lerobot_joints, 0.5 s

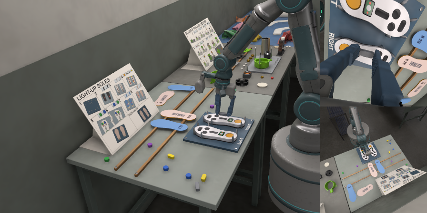R joints -6 10 132 4 32 75, 422 48 881, 10 5 -99, 95 29 11, 37. Torso joints 79. Base. Camera -283 1122 1594, 63 -62 -46, -73 -67 -10
{"j1.pos": -5.6, "j2.pos": 9.6, "j3.pos": 132.4, "j4.pos": 4.0, "j5.pos": 32.2, "j6.pos": 75.3, "grip.pos": 41, "t1.pos": 79.5, "forward.pos": 0.0, "left.pos": 0.0, "turn_left.pos": 0.0}

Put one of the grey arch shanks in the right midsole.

{"j1.pos": -2.7, "j2.pos": 13.9, "j3.pos": 131.6, "j4.pos": 2.2, "j5.pos": 28.6, "j6.pos": 76.7, "grip.pos": 37, "t1.pos": 79.5, "forward.pos": 0.1, "left.pos": -0.1, "turn_left.pos": 0.0}
